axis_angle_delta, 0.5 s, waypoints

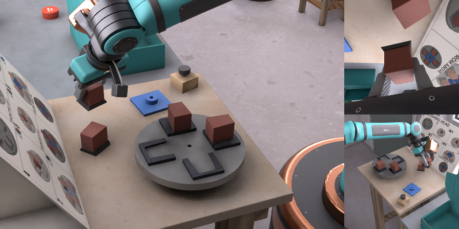R 737 -333 104, 6 -50 -86, 99 13 0, 37. Camera 1159 538 725, -48 -65 -58, -81 59 1

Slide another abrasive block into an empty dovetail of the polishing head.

position: -4.7 11.3 4.0; rotation: 0.01 -0.01 1.00 37.5; gripper: 0.0
